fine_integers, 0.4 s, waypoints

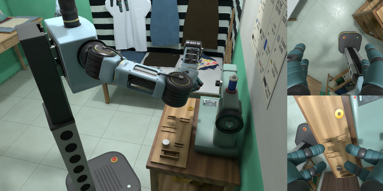R 468 -220 172, -6 4 -100, 46 -88 -6, 33, tips 18 -24 110, 19 25 109, -19 24 109, -19 -24 109. L 381 293 475, 0 0 -100, 0 -100 0, 112, tips 19 66 131, 19 -66 131, -19 -66 131, -19 66 131. Base. Camera -116 -927 819, 36 72 -59, 87 -48 -5
46791,-22020,17190,-30008,-7388,800,3285,1843,-2442,10953,1857,2463,10900,-1857,2447,10936,-1857,-2415,10888,38145,29280,47454,31409,8,-21,11170,1856,6607,13106,1857,-6611,13103,-1857,-6611,13103,-1857,6607,13104,0,0,0

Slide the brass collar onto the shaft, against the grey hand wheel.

47997,-18690,10949,-30771,1168,1781,3295,1842,-2426,10946,1857,2431,10905,-1857,2473,10948,-1857,-2418,10853,38161,29289,47437,31400,7,-46,11170,1856,6607,13106,1857,-6611,13103,-1857,-6611,13103,-1857,6607,13105,0,-1,0
